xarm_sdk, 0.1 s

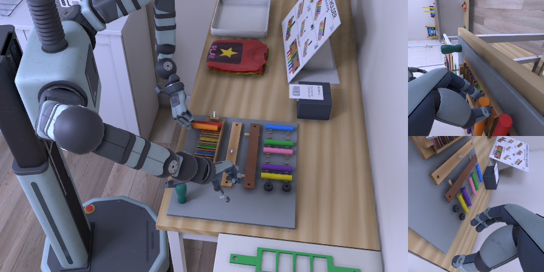R 482 -310 938, 46 -27 -85, 50 87 0, 51, tips 13 8 105, 20 71 105, 5 71 105, -8 34 56. L 397 57 833, 58 -15 -80, 26 97 0, 5, tips 13 -27 104, 14 -51 106, 5 -38 52, -8 -36 47. Base. Camera 379 -1062 1908, 4 70 -71, 100 -9 -4
right.set_servo_cartesian([481.5, -309.7, 937.6, -179.8, 32.1, 150.1])
right.set_gripper_position(540)
right.move_thumb(12.7, 7.6, 104.8)
right.move_index(20.1, 71.4, 105.5)
right.move_middle(5.2, 71.4, 105.4)
right.move_ring(-8.5, 34.0, 55.7)
left.set_servo_cartesian([396.9, 57.3, 832.5, 179.8, 37.2, 164.9])
left.set_gripper_position(50)
left.move_thumb(12.6, -27.1, 104.4)
left.move_index(14.2, -51.0, 105.5)
left.move_middle(5.5, -37.9, 52.4)
left.move_ring(-8.3, -36.0, 46.9)
base.move(0.0, 0.0, 0.0)

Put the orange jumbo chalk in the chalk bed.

right.set_servo_cartesian([482.5, -309.6, 937.1, -179.8, 32.1, 150.1])
right.set_gripper_position(543)
right.move_thumb(12.9, 8.1, 105.0)
right.move_index(19.4, 71.9, 105.4)
right.move_middle(5.2, 71.4, 105.5)
right.move_ring(-8.4, 34.0, 55.0)
left.set_servo_cartesian([402.2, 54.0, 818.7, 179.8, 37.1, 165.5])
left.set_gripper_position(0)
left.move_thumb(17.1, -51.1, 93.9)
left.move_index(17.5, -27.2, 94.2)
left.move_middle(5.5, -37.9, 52.3)
left.move_ring(-8.3, -36.0, 46.8)
